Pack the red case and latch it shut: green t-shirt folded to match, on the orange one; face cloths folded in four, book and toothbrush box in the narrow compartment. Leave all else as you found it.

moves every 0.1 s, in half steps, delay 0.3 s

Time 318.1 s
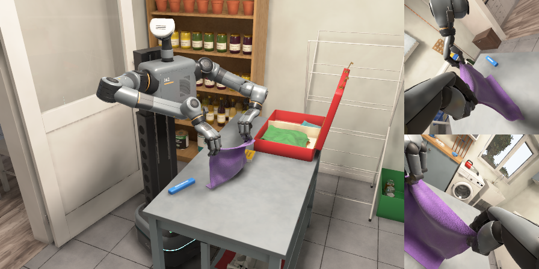C526 R508686586505600494571492430000t516543621i525559624m506559624r487553621e400616594 L550688622511598480571507570000t514454620i524450623m506442625r487451621e563664732

R525538469501502502500 L524538468495500496500
R525538469502500503500 L527538468495498496500
R527536468504500502500e538510497 L525538469
R527536468504500502500e537510498 L525536469497500495500
R525532469502500503500 L524534470497500495500
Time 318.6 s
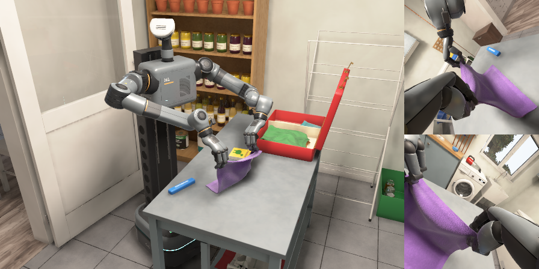C526 R515697578503600496571495429000t516543621i525559624m506559624r487553621e409622592 L557698613514596477571507570000t514454620i524450623m506442625r487451621e561667726

R524530470502500503500 L524530470495500496500
R524528470504500502500 L524526470495498496500
R524526470504500502500 L522526471495498496500
R522524471 L521524474495500496500
R523522473501500502500 L521524474495500496500
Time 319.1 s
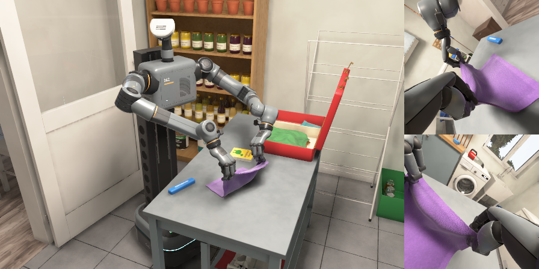C526 R522706569500600500571500429000t516543621i525559624m506559624r487553621e419626591 L564708605517595474571507570000t514454620i524450623m506442625r487451621e558668719

R523522473502500503500 L521522474497500495500
R523520473 L521520474497500495500
R521518474501500502500 L520518473495498496500
R520516473501500502500 L521516474495498496500
R520514475504500502500 L520516475495500496500
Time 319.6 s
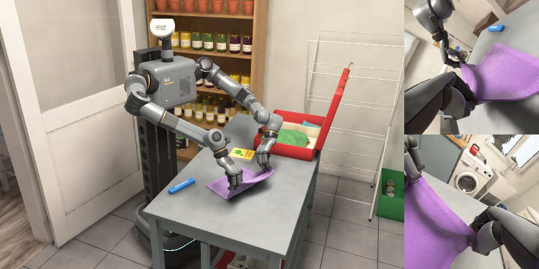C526 R529713562497600503571504430000t516543621i525559624m506559624r487553621e429631593 L570715598520593471571507570000t514453620i524450623m506442625r487451621e556669711

R519514478e538508511 L518512476495500496500
R512508485e526502507 L512508485
Re508502502
hold
L497498502499500498500
